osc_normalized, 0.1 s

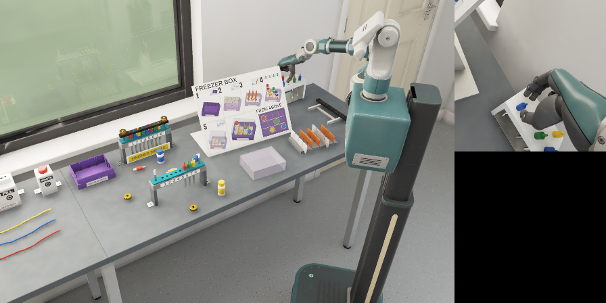R 383 -672 140, 8 -2 -100, 97 -21 8, 25, tips 15 27 124, 24 67 126, 7 67 125, -10 40 66, -21 39 60. Base. Camera 221 1261 1163, 18 -78 -61, -97 -23 1

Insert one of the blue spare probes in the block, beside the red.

[0.000, 0.001, -0.034, 0.000, 0.000, 0.000, 0.47, 0.000, 0.000, 0.000, 0.000, 0.000, 0.000, 0.000, 0.000, 0.000, 0.000, 0.000, 0.000, 0.000, 0.000, 0.000, 0.000, 0.000, 0.000]
